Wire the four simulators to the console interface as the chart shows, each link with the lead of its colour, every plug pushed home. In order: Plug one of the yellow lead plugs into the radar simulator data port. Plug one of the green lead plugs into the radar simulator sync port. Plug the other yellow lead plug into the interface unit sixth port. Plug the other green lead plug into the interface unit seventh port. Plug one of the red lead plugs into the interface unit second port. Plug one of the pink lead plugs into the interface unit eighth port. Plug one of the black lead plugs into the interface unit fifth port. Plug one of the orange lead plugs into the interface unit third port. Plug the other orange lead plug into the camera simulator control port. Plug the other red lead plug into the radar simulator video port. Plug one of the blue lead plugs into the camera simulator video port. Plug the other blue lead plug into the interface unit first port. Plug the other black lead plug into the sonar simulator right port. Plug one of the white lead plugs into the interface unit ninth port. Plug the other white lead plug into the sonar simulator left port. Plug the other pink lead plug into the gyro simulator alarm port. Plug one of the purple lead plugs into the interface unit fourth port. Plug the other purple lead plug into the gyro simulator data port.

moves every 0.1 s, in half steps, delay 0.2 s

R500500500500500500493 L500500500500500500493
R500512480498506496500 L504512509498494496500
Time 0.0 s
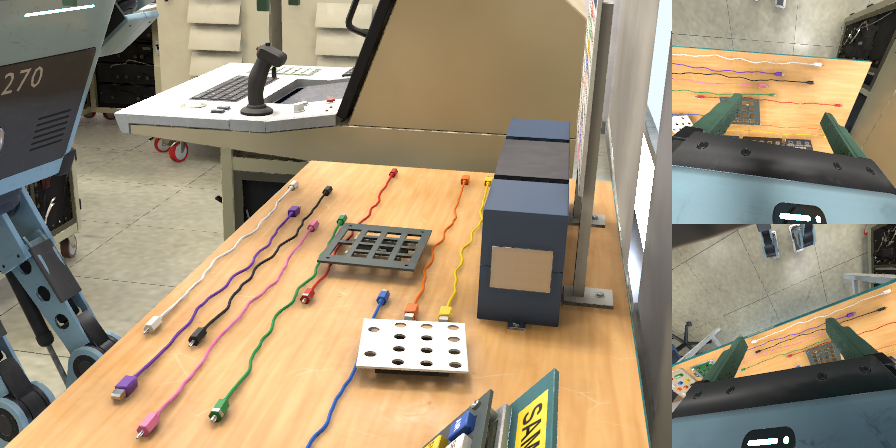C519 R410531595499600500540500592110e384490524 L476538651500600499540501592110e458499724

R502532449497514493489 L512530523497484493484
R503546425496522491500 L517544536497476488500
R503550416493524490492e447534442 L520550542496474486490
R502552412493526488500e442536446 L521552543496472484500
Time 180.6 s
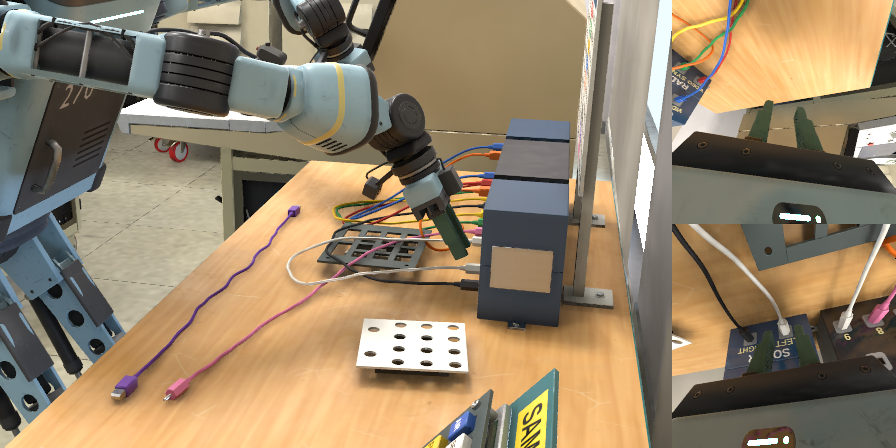C519 R544611561549586488523500597029e456541524 L514590685538587532435500576030e459529735

R434430486501518502500
R429450465501530502500
R434470451500534500500
R438488446501536502500
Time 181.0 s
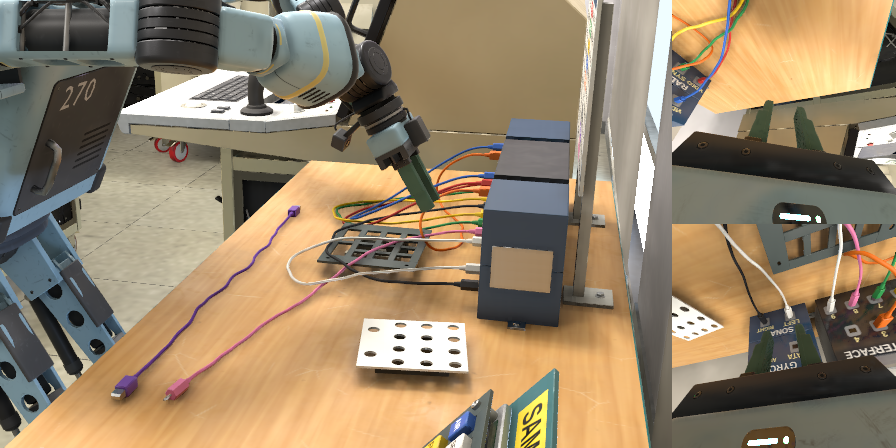C519 R531597559547586483533500594032e452528514 L514590686538587532435500576030e459530735

R444498442501538502500
R444502442501538502500
R444502442501536502500
R446500442500536500500
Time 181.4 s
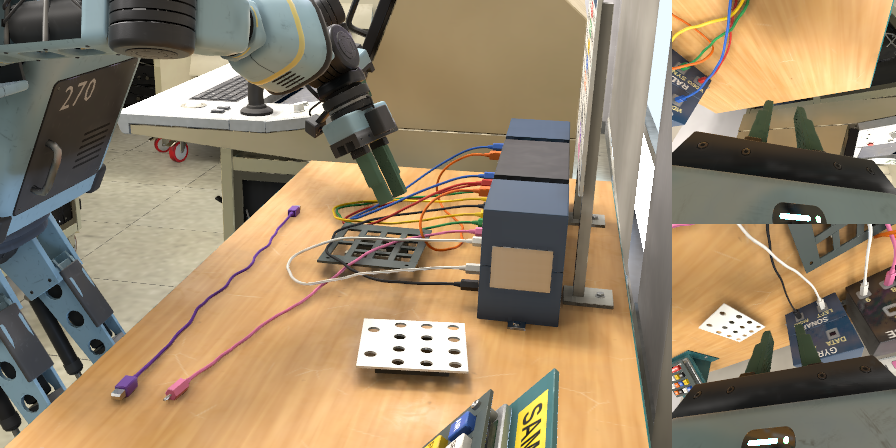C519 R518595547541587472558499582032e447525505 L514590686538587532435500576030e459529735

R446500442498536501500
R444502444499536502500
R444502444501538502500
R444502442500538500500
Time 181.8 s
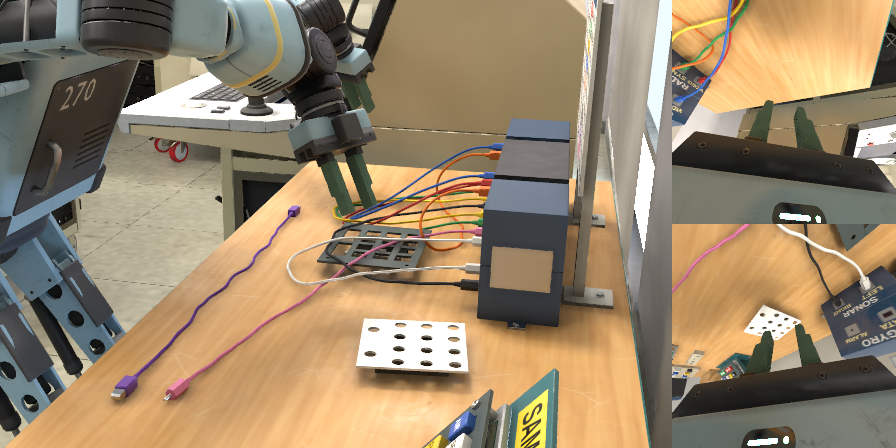C519 R506595535532587461578500563032e442525497 L514590686538587532435500576030e459529735

R446504442500536500500e471494468
R446508444501536502500
R444510444501536502500
R444512444498536501500
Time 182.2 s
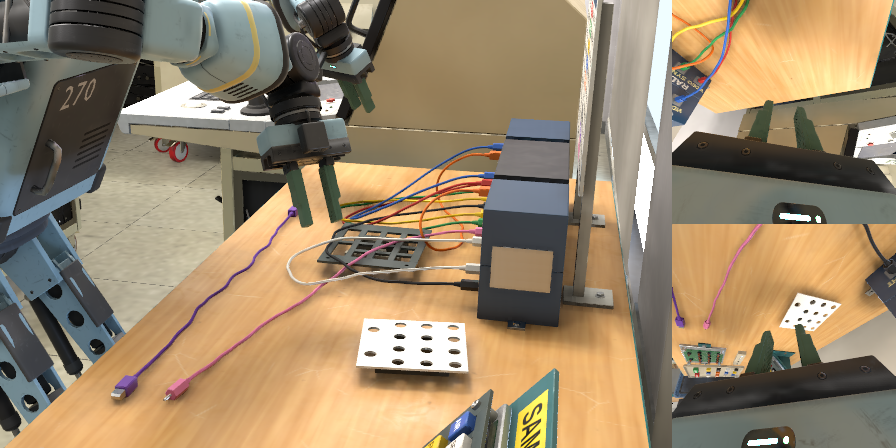C519 R493595522520587454592499539032e435524489 L514589686538587532435500576030e459529735

R446514444498536501500
R444516442500536500500
R444518442501536502500
R444522444501536502500
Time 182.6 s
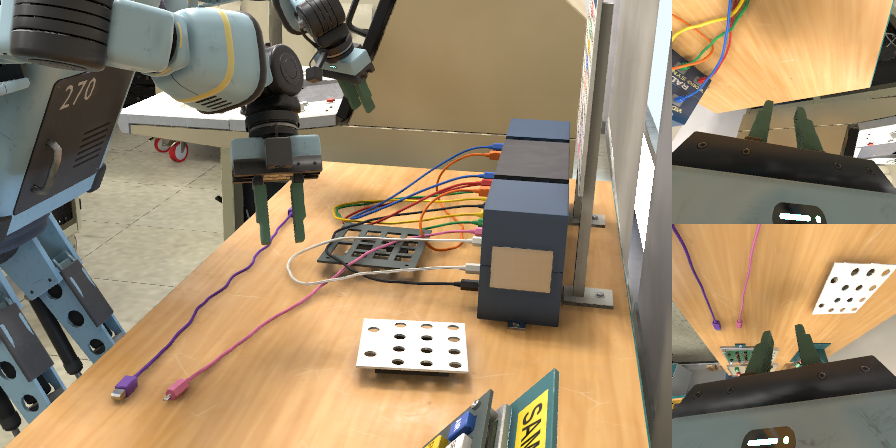C519 R481598510506587450599500512032e427526482 L514590686538587532435500576030e459529735

R446522444500536500500
R446522442500536500500
R444526442500536500500e456510474
R446534442500534500500
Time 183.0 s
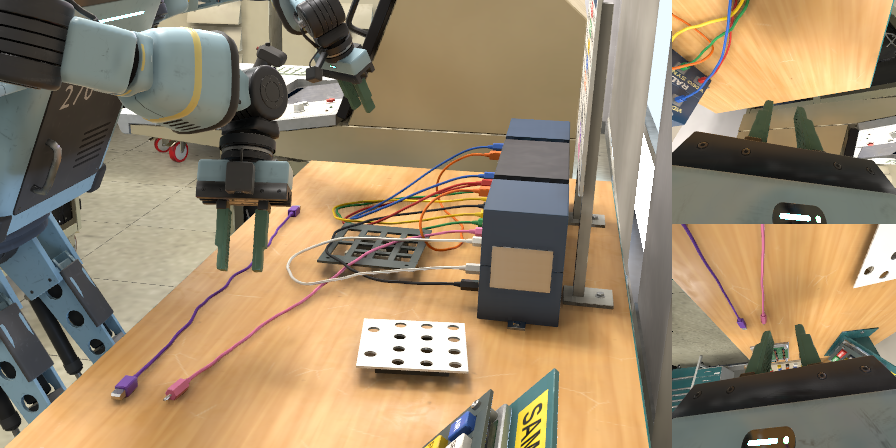C519 R469602497492587451599500485032e417530475 L514590686538587532435500576030e459529735

R455552448500528500500
R464568456500520500500
R478564471498510501500
R490550484
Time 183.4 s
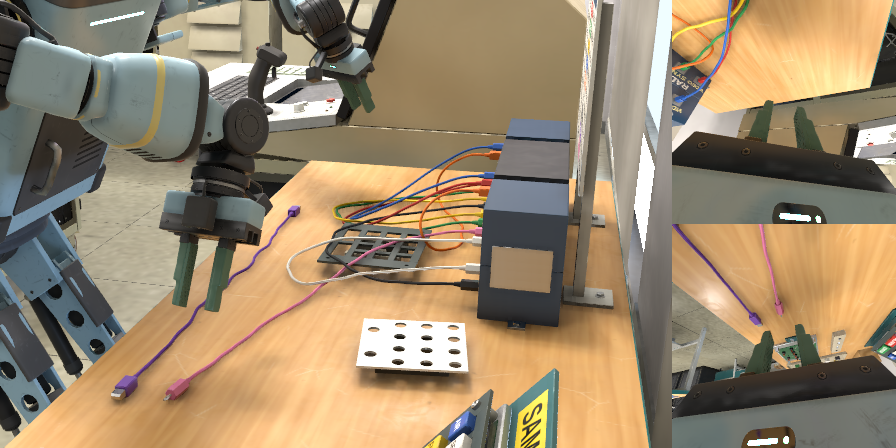C519 R458612485481587454592500462032e409535470 L514590686538587532435500576030e459529735

R498528494
hold
hold
hold
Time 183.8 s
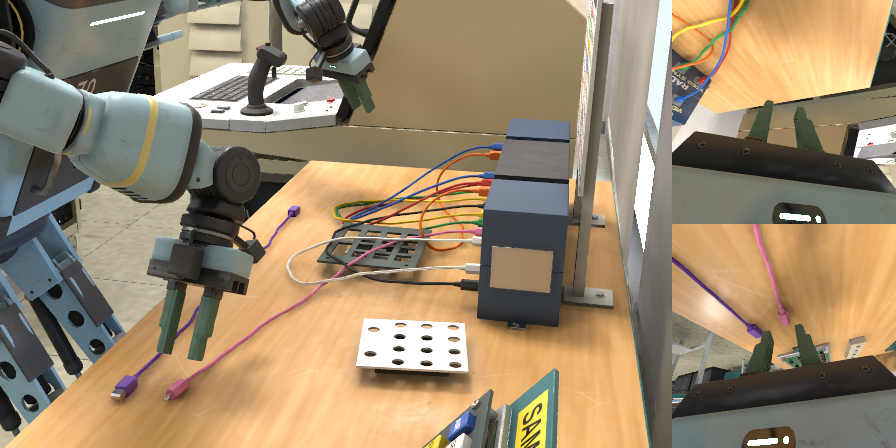C519 R455621482479586454591500459032e409538470 L514590686538587532435500576030e459529735

hold
R499516496
R497534490502498499497
R497542488
R499538490
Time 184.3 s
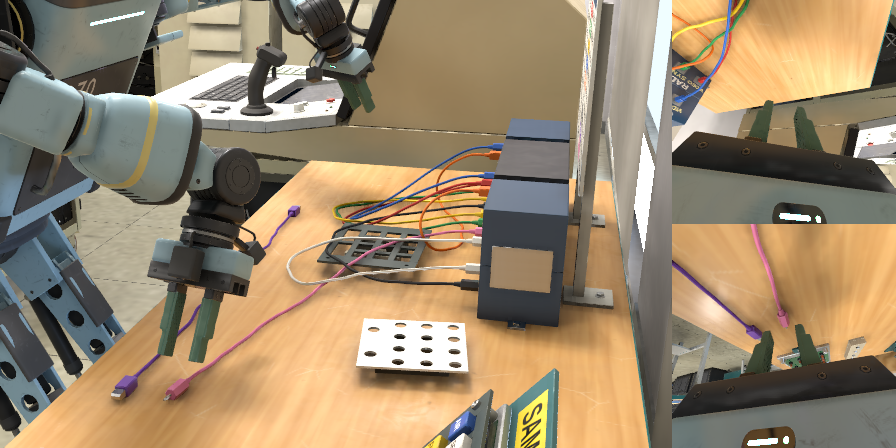C519 R455624482480587454592500460032e409539470 L514590686538587532435500576030e459529735

R499522496
hold
R500500500
R499500498500500500471
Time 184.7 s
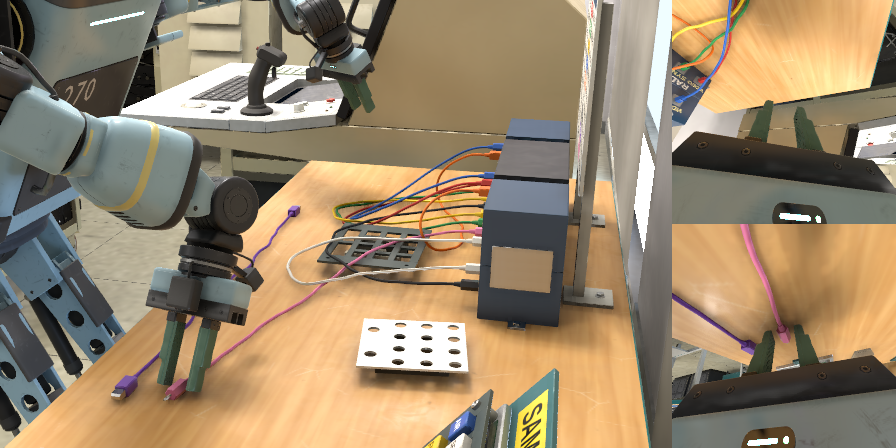C519 R455630480480587455592500460029e410542471 L514590686538587532435500576030e459529735

hold
R500500500
hold
hold
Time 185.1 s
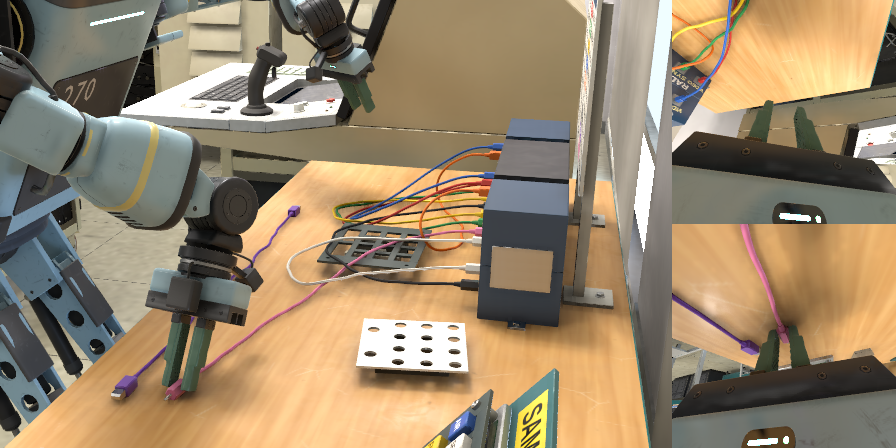C519 R455630480480587455592500460015e410542471 L514590686538587532435500576030e459529735

hold
R504478507500496500500e502484499
R510452514500490500500
R519428524500484500500
R527418532500478500500
R535424540500472500500
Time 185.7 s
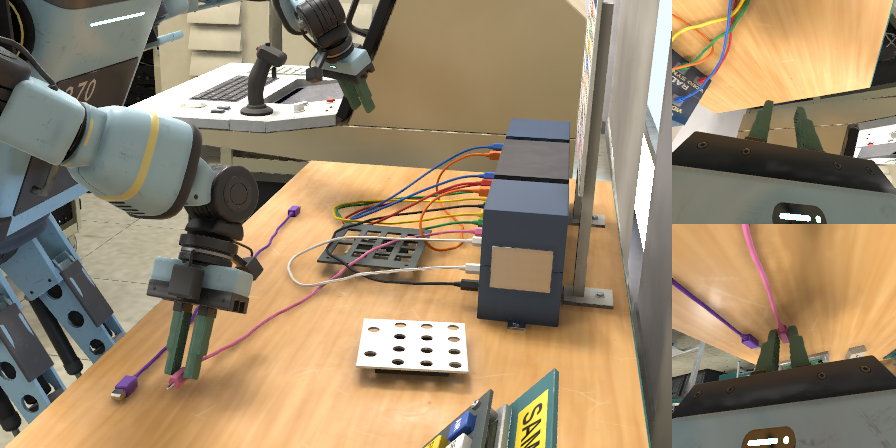C519 R456623482483587454594500465015e409537470 L514590686538587532435500576030e459530735

R539438548500468500500
R542454549498466501500
R541464547500464500500e529474517
R541470547500464500500
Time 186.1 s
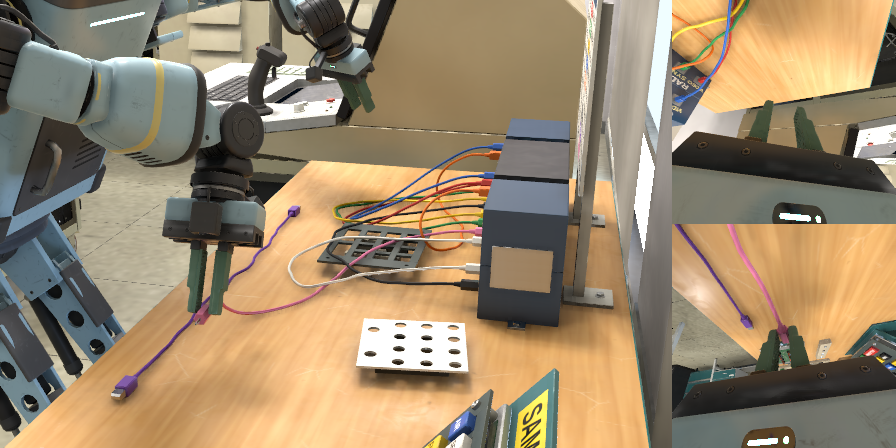C519 R466606493495587450600500490015e414531473 L514590686538587532435500576030e459530735

R542470549500466500500
R542472549500466500500
R542472549500464500500
R542472549500464500500
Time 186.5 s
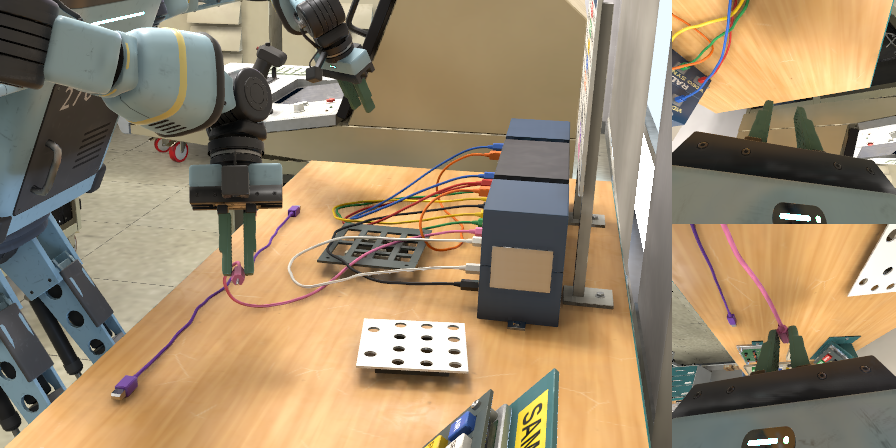C519 R475600503509587451599500517015e420527477 L514590686538587532435500576030e459529735

R543472547500464500500
R543474547502464499500
R546474548501466498500e522480521
R548478548499466498500
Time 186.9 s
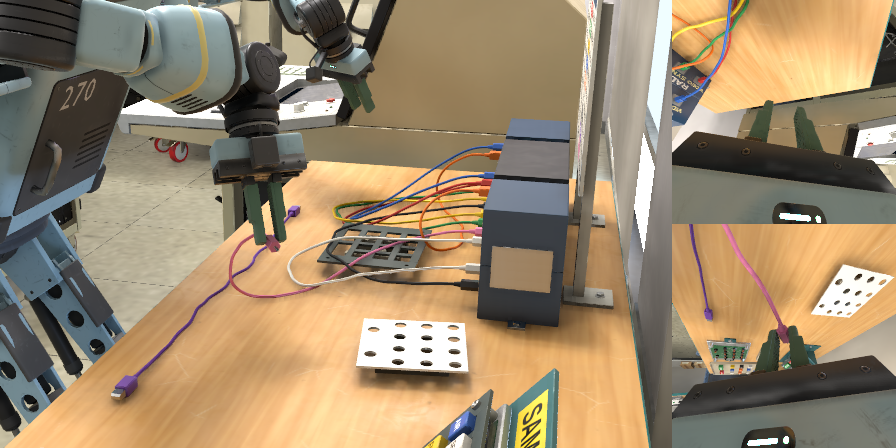C519 R483595512520587455591500541015e425524481 L514590686538587532435500576030e459529735

R548482548500464500500
R552486548500464500500
R554490550500464500500
R558498549500464500500
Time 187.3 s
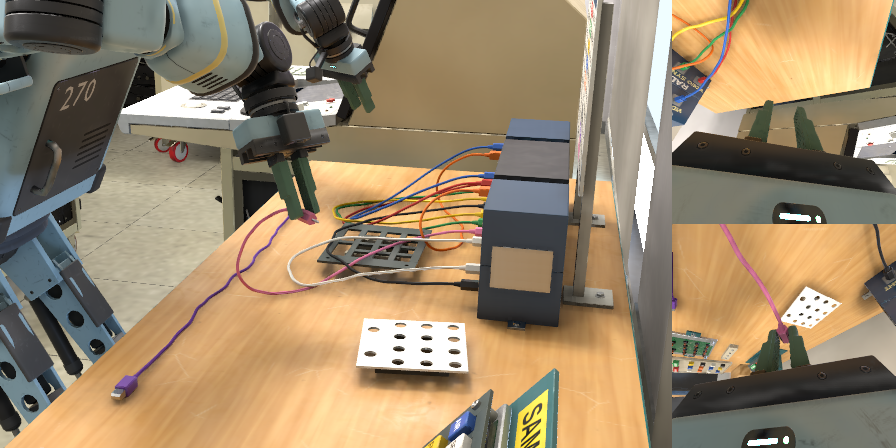C519 R495590524533587463575500566015e431521486 L514590686538587532435500576030e459530735

R562502548499466498500
R568510548499464498500
R573516549501464498500
R577522548502466499500
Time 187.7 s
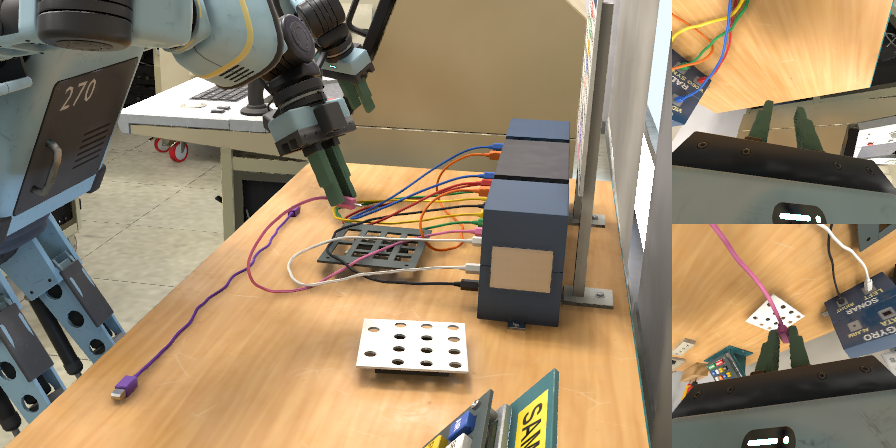C519 R507590534541587471557500582015e438522493 L514590686538587532435500576030e459530735

R578526546500466500500e537516546
R576528536499470498500e534520545
R573530524499478498500
R564532508502488499500
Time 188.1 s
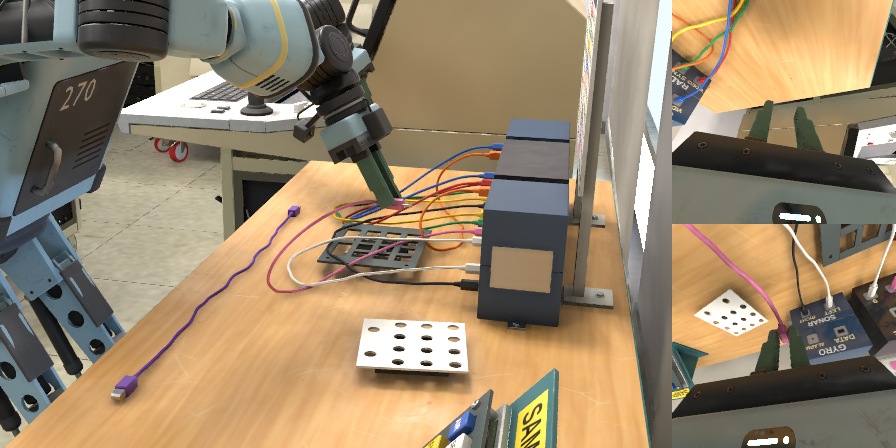C519 R524595544547587483534500594015e446526502 L514589686538587532435500576030e459529735

R559528495
R546528488499498498500
R536522488
R523512492
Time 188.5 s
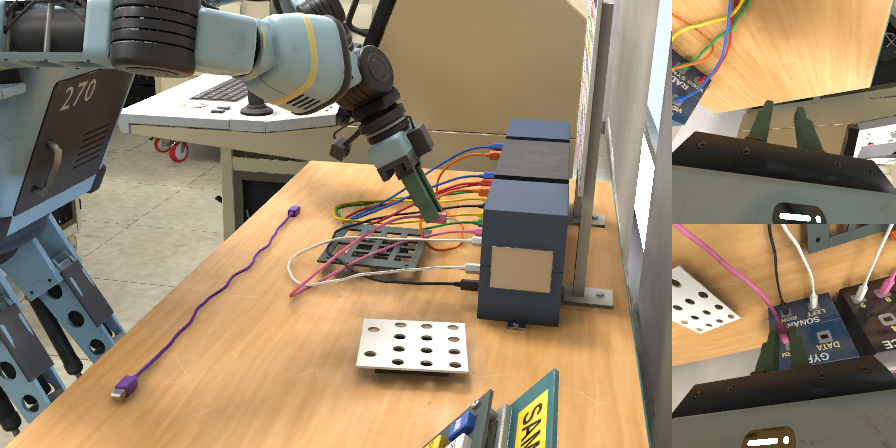C519 R538601545548587488526499597015e451533510 L514590686538587532435500576030e459530735

hold
hold
hold
R506502498501500502500
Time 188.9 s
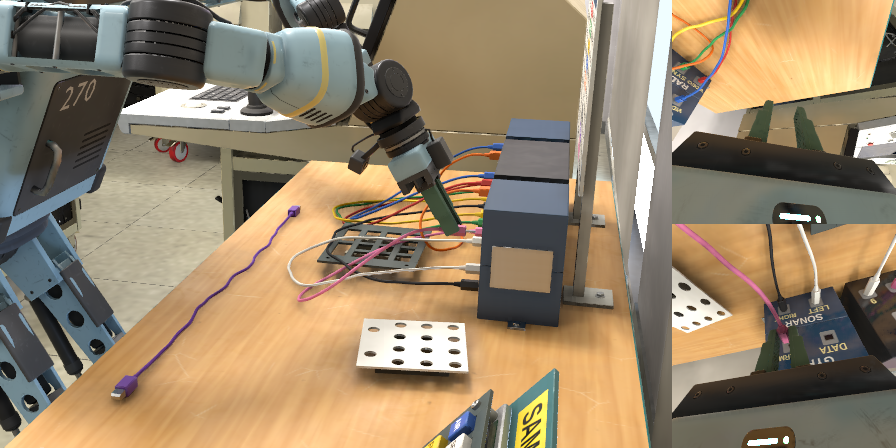C519 R542604544549586487526499597015e452535512 L514590686538587532435500576030e459530735

R512502499501498504500
R512502499
R510500497
R510502497
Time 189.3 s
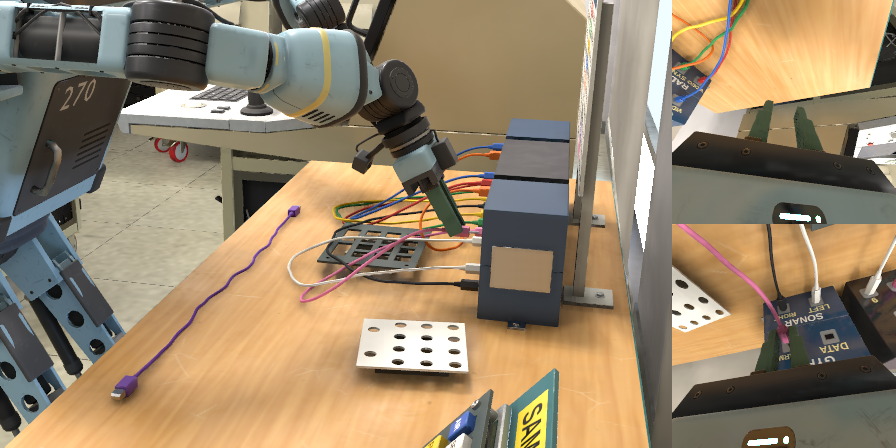C519 R544604544548587488525499597015e453536513 L514590686538587532435500576030e459530735

R510502497
R512500497498500501500
R513502495
R519502493
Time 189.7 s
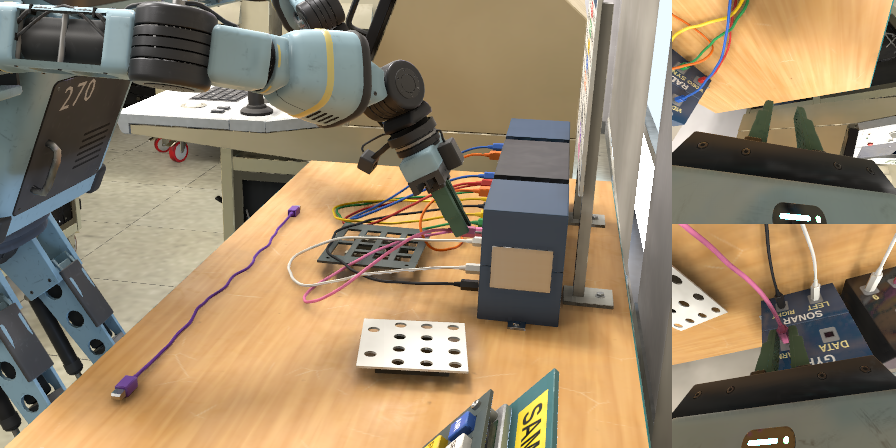C519 R546604544547587488524500597015e454537515 L514590686538587532435500576030e459530735

R523502492
R525502491
R526504489
R520502491
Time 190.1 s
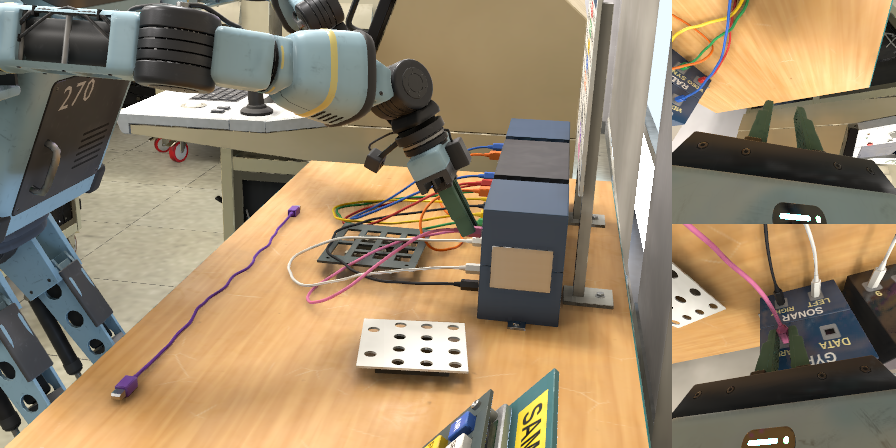C519 R548604543546588488525500597015e455538518 L514589686538587532435500576030e459530735

R518502491
R509502494
R499502496
R498502499
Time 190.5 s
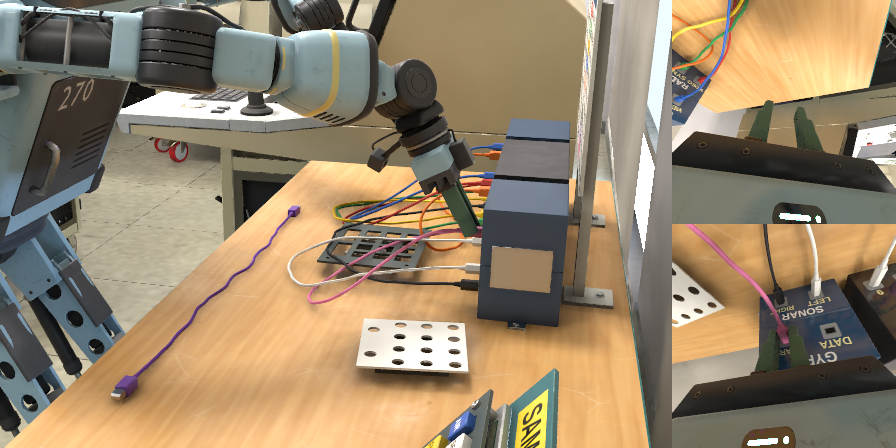C519 R548604543547588488524500597015e455538518 L514590686538587532435500576030e459530735

R498502499
hold
hold
R498500499501500502511 L484508479500492500500
R496498499501500502512 L468516455500484500500
